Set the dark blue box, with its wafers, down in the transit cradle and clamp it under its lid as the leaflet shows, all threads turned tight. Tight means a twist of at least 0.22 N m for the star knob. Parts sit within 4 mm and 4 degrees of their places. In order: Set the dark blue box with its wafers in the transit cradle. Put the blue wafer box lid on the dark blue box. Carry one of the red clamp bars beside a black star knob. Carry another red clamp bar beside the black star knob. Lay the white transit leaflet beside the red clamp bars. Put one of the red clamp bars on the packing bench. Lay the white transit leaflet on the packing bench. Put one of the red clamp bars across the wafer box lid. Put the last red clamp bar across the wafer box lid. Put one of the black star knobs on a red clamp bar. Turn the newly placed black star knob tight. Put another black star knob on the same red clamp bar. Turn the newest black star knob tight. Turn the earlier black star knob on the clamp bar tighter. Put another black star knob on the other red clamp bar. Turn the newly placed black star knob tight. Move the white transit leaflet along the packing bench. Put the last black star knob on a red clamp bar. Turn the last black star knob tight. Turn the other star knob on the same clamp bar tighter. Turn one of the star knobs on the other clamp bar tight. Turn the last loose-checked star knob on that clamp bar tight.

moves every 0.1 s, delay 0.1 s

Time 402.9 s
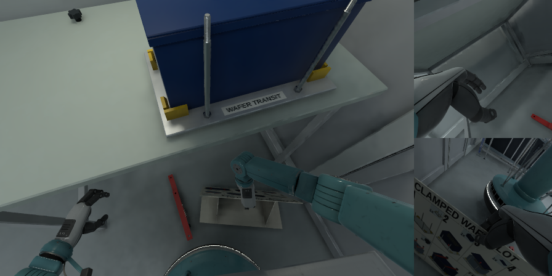C562 R544693280520597513500513401000t517541624i522553625m504552624e571599265 L419647266515589543505542410052t515487624i521419626m504420625e408576164 E492562

R500507487502500500500
R499507488t499522489i501479490m500492496
R499507488501500500500
R499506490501500500500
R500506492502500500500
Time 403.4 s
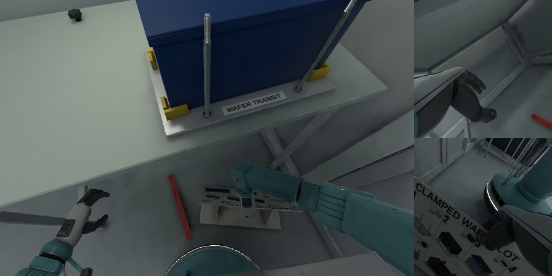C562 R544696274520597515500515401000t515542623i520554625m504553625e573600261 L419647266515589543505542410052t515487624i521419626m504420625e408576164 E492562

R500505493t499522490i499480490
R500504495
hold
hold
hold
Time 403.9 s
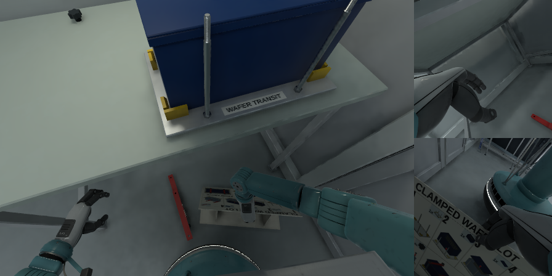C562 R543698270520597516500517401000t515542623i520554625m504553625e573601259 L419647266515589543505542410052t515487624i521419626m504420625e408576164 E492562

R500502501t499514494i500486494m500495497
Rt500503499i500497499m500499500
Rt500499500i500501500m500501500
R501501502t500498500i500501500m500501500
Rt499498500i500501500m500502500
Rt500498500i500502500m500502500
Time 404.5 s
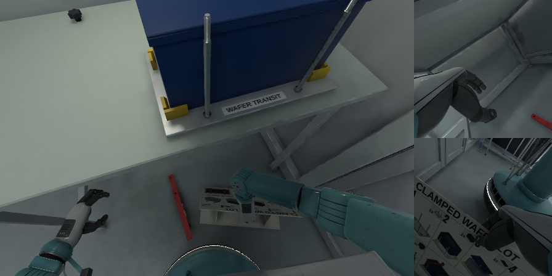C562 R544698270520597516500517401001t516539623i520557626m504555625e573601259 L419647266515589543505542410052t515487624i521419626m504420625e408576164 E492562

Rt499492500i500507499m500508499
Rt500486501i500515499m500513500
Rt500481501i500517499m500517500
Rt500485501i501514500m500514501
hold
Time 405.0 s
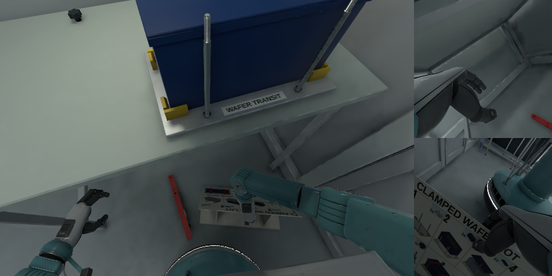C562 R544698271520597516500517401037t515522624i520574625m504573625e573601259 L419647266515589543505542410052t515487624i521419626m504420625e408576164 E492562

hold
Rt500498500
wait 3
R500499499
R500495497
R499490494
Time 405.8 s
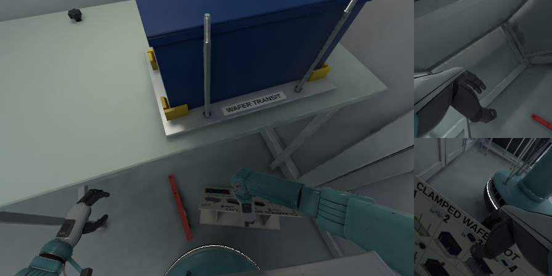C562 R544698271520597516500517401044t515517624i521577625m504576626e573601259 L419647266515589543505542410052t515487624i521419626m504420625e408576164 E492562

R499485492
R500481491
R500478493
R500477497
R500478499
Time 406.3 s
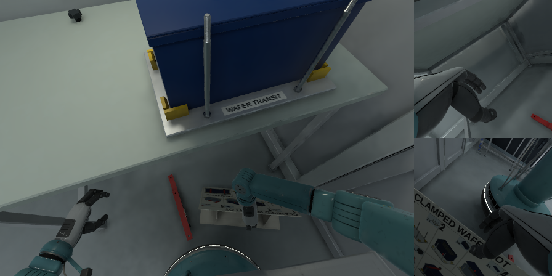C562 R543688267520597517500517401044t515517624i521577625m504576626e583599257 L419647266515589543505542410052t515487624i521419626m504420625e408576164 E492562

R500480499
R500483499
R500488499
R500494500
R500498500
